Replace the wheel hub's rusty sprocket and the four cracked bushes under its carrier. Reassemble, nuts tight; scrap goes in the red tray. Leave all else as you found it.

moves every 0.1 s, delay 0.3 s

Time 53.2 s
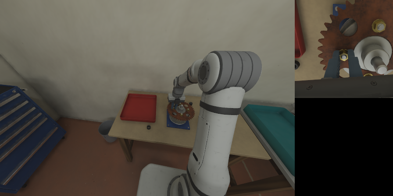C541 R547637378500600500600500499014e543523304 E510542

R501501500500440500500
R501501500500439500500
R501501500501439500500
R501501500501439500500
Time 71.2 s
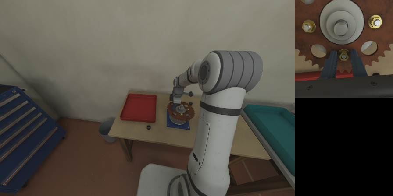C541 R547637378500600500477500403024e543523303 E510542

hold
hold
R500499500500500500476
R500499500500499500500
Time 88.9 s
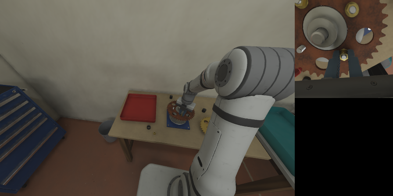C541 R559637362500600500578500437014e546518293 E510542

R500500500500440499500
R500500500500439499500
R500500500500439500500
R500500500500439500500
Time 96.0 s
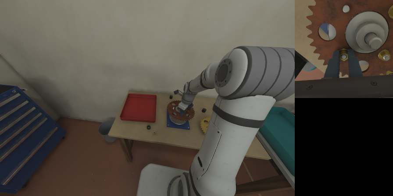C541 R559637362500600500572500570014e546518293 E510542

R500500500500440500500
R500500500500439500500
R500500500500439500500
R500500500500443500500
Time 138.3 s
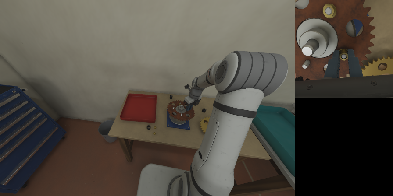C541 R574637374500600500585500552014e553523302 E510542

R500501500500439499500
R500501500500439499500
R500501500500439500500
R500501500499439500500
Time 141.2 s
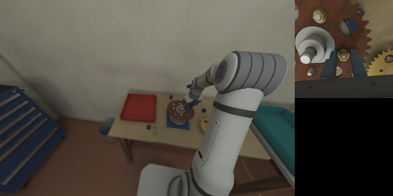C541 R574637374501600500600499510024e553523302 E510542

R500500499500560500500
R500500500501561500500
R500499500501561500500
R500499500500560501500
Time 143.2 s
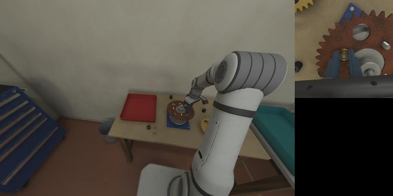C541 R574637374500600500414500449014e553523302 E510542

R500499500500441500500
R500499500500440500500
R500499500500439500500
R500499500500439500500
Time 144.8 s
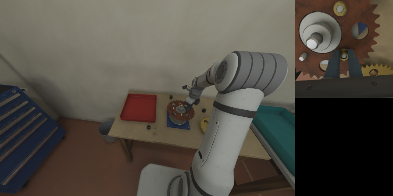C541 R574636374500600500579500561014e553523302 E510542

R500500500500439500500
R500500500500440499500
R500500500500440499500
R500499500500443500500
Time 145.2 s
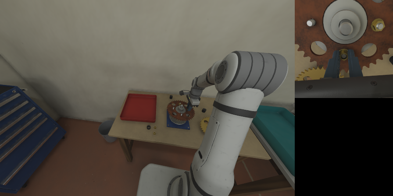C541 R574636374500600500490500600014e553523302 E510542

R500498500500464500500
R500497500500487500500
R500497499
hold
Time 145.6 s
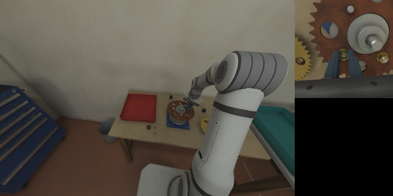C541 R574636374500600500420500560014e553523302 E510542

hold
R500500500500500500500
R500498500500501500500
R499489500500507500500
R496479498500514500500
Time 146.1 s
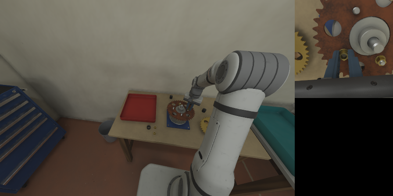C541 R574635374500600500417500556014e553523301 E510542

R488475492500524500500
R479477486500533500500
R468489478500540500500
R460502473500545500500
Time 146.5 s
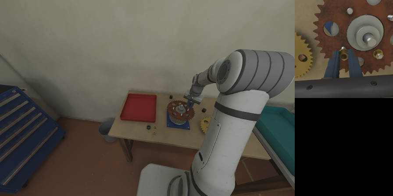C541 R573630373500600500426500568014e552521299 E510542

R457512471500548501500
R457517471500550501500
R458521472500550501500
R459523473500550501500
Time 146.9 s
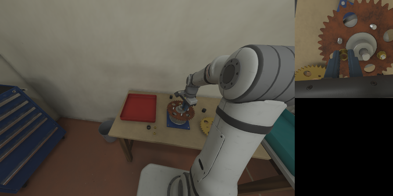C541 R559627364501600500479500598014e546517289 E510542

R461527474500550501500
R464531475500550501500
R468537478500549501500
R472541482500549501500
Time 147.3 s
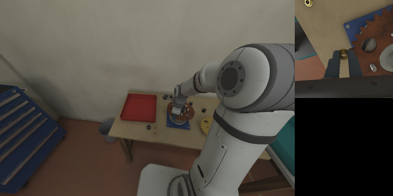C541 R541636352500600500550500587014e540515283 E510542

R479545487500549501500
R486546491500546501500
R492539495500535501500
R497529497500523500500
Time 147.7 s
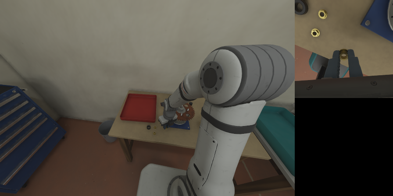C541 R528653343500600500595500532014e536517289 E510542

R499518499500512500500
R500511500
R500505500
hold
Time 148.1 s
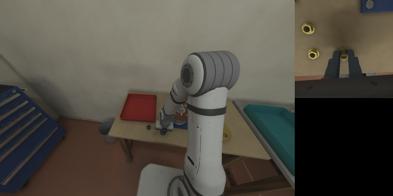C541 R525668341500600500599500486014e531523303 E510542

hold
R500500500500500500512
hold
hold
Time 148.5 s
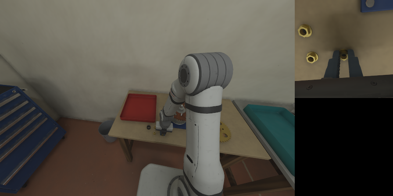C541 R525670341500600500599500485014e531525306 E510542

R500500500
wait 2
R500488500500503500500
R501475501500508500500
R504462504500519500500
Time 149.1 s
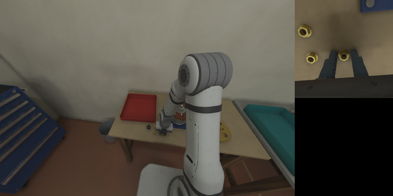C541 R525670341500600500599500485026e531525306 E510542

R508454510500530500500
R513452517500535500500
R519454523500537500500
R523459529500537500500
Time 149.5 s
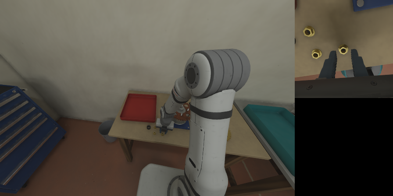C541 R526660342500600500596500471026e533520298 E510542

R526464534500537500500
R528469536500537500500
R530473538500537500500
R531475540500537500500
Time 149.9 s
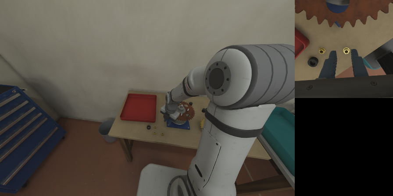C541 R533641351500600500567500426026e537516286 E510542

R531477540500537500500
R532483541500537500500
R532490541500537500500
R529504537500534499500
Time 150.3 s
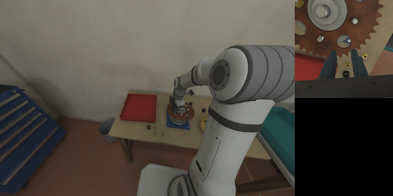C541 R546628367500600500518500402026e541517291 E510542

R523517530501530499500
R514527518501526500500
R507531508501522500500
R502526502500513500500
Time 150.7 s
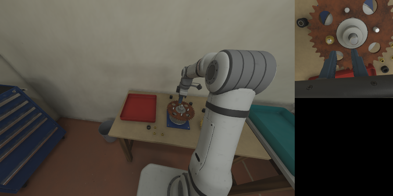C541 R559624384500600499465499406026e547523303 E510542

R499517501
R499507500
R500502499
hold
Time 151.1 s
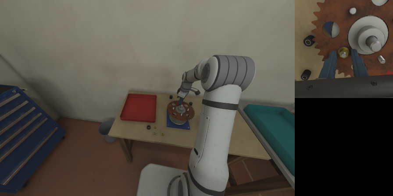C541 R563635389500600500439500421026e549528312 E510542

R500500500
R500500500500500500474
hold
hold
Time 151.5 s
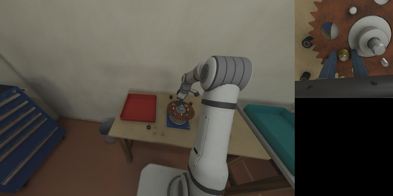C541 R563638389500600500438499422026e550529313 E510542

hold
R500499500500496500500
R500499500500477499500
R500500500500456499500
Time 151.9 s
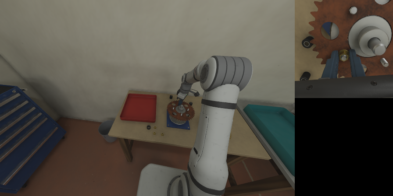C541 R563638389500600500438499421019e550529313 E510542

R500500500500446500500
R500500500500444500500
R500500500500443500500
R500500499500443500500
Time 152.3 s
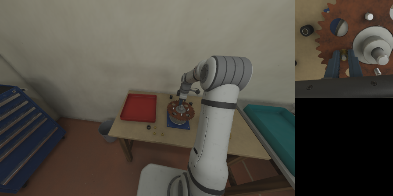C541 R563638390500600500477500403014e549529312 E510542

R500500499500444500500
R500500499500444500500
R500500499500443499500
R500500499500443499500
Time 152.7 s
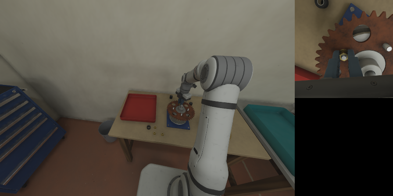C541 R563638390500600500548500412014e549529312 E510542

R500500499499444499500
R500501499499444499500
R500501499500443499500
R500500499500443500500
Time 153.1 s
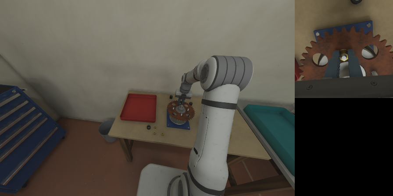C541 R563638390500600501599500487014e549529312 E510542

R501500499500444499500
R501500499500444499500
R501500499500443499500
R501501499500443499500
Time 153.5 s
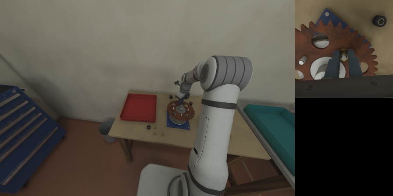C541 R563638390500600500583500557014e549529312 E510542

R501501499500443499500
R501500499500444499500
R501500500500444499500
R501500500500443499500
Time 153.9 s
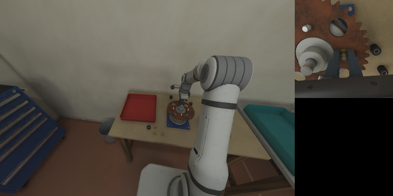C541 R563638390500600500503500600014e549529312 E510542

R501500500500443499500
R501501500500447499500
R501501500500467499500
R501501500500488500500
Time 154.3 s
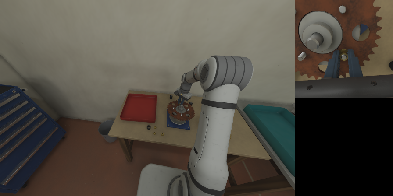C541 R563638389500600500428500569014e549529312 E510542

hold
hold
R500500500500500500500
hold
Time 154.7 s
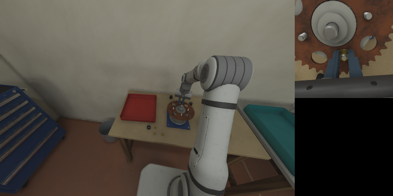C541 R563637389500600500406500535014e550529312 E510542

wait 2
R500500500500501500510
R500501500500502500500
R500501500500504500500
R500500500500507500500
R500499500500517500500
R500499500500530500500
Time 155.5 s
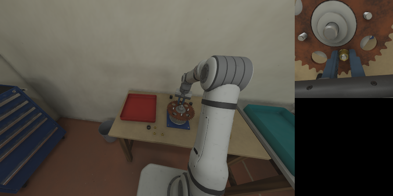C541 R563638389500600500407500536024e549529312 E510542

R500500500500544500500
R500500500500554500500
R500500500500559500500
R500500500500561500500
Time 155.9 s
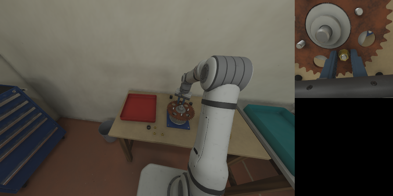C541 R563638389500600500419500559024e549529312 E510542

R500500500500561500500
R500500500500561500500
R500500499500561500500
R500499499500560500500
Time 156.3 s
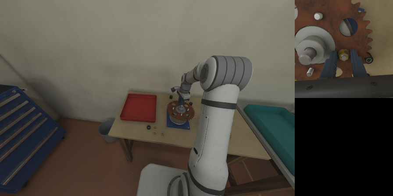C541 R563638390500600500479500598024e549529312 E510542

R500499500500560500500
R500500500501561500500
R500500500501561501500
R500500500500560501500
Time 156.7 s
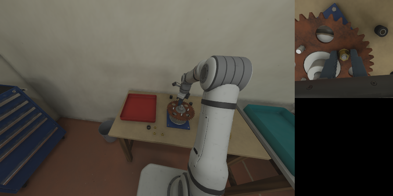C541 R563638389500600500571500570024e549529312 E510542

R501500500500560500500
R500500500500561500500
R499499499500561500500
R500499500500561501500
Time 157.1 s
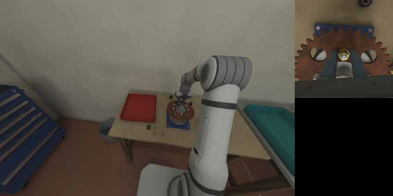C541 R563638390500600500599500488024e549529312 E510542

R500500500500560501500
R500500500500560500500
R500500500500561500500
R500500500501561500500
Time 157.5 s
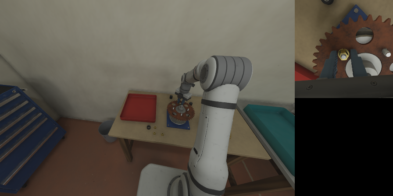C541 R563638389500600500552500415024e549529312 E510542

R500500500500561500500
R500499499500556500500
R500500500500536500500
hold
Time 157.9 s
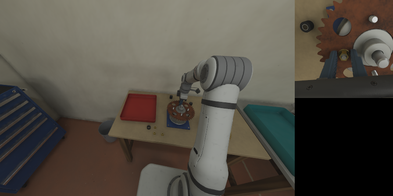C541 R563638389500600500466500406024e549529312 E510542

hold
hold
R500500500500500500476
R500500500500499500500
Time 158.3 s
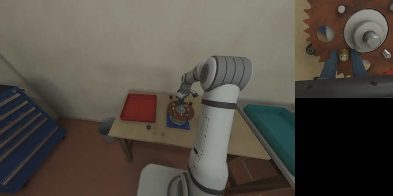C541 R563638389500600500422500437024e549529312 E510542

R500500500500497500500
R500499500500493500500
R500499499500482500500
R500500500500470500500
R500500499500456500500
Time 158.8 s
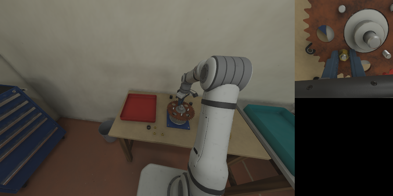C541 R563638390500600500424500435019e549529312 E510542

R500501499500445500500
R500501499500440500500
R500501499500439499500
R500501499500440499500
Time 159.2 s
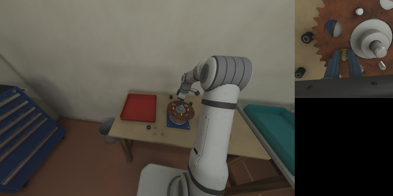C541 R563637390500600500448500415014e549529312 E510542

R500501499500440499500
R500501499499439500500
R500501499499439500500
R500500499499439500500
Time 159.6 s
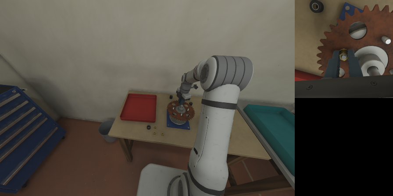C541 R563637390500600500533500406014e549529312 E510542

R500501499500439499500
R500501499500439499500
R500501499500440499500
R500501499499440499500
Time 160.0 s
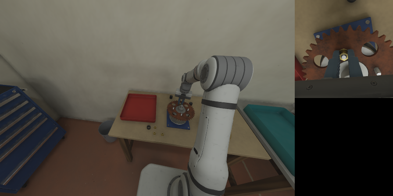C541 R563637390500600500597500477014e549529312 E510542

R500501499499439499500
R500501499500439499500
R500501499500439500500
R500501499500439499500
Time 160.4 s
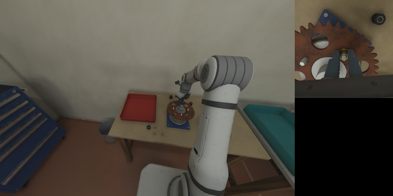C541 R563637390500600500579500561014e549529312 E510542

R500501499500439499500
R500500499499440499500
R500501499499440499500
R500501499500439500500
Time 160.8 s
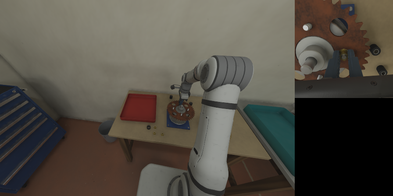C541 R563637390500600500501500600014e549529312 E510542

R500501499500443500500
R500501499500464500500
hold
R500501499500498500500
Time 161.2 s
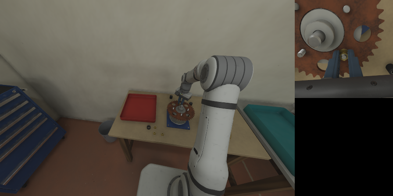C541 R563637390500600500430500571014e549529312 E510542

hold
R500500500
hold
hold
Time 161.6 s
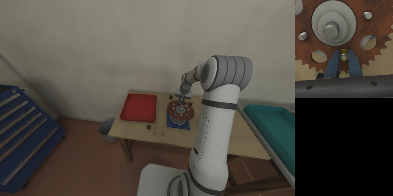C541 R563637390500600500406500535014e549529312 E510542

hold
R500500500500501500510
hold
R500501499500503500500
R500500499500507500500
R500500500500518500500
R500500500500530500500
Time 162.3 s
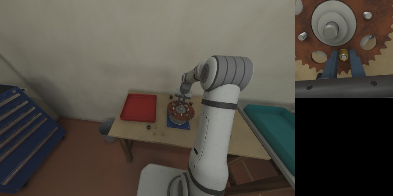C541 R563637390500600500407500536024e549529312 E510542

R500500500500544500500
R500499500500554500500
R500499500500559500500
R500500500500561500500
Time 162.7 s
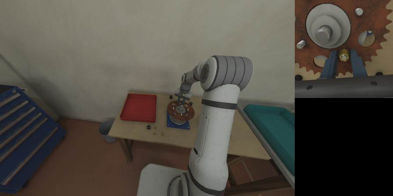C541 R563638389500600500419500559024e549529312 E510542

R500500500500561500500
R500500500500561500500
R500500500500561500500
R500500500500560501500
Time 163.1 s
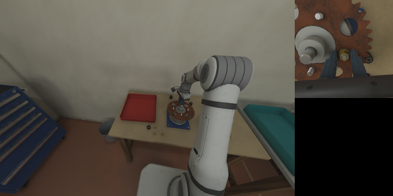C541 R563637389500600500479500598024e549529312 E510542

R500500500500560501500
R500500499500561500500
R500500499500561500500
R500499500500560500500
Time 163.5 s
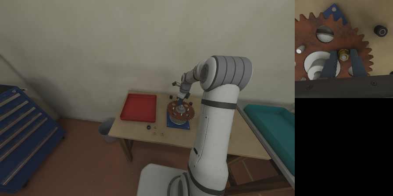C541 R563637389500600500563500577024e549529312 E510542

R500499500500560500500
R500500500500561500500
R500500500500561500500
R500500500501561500500
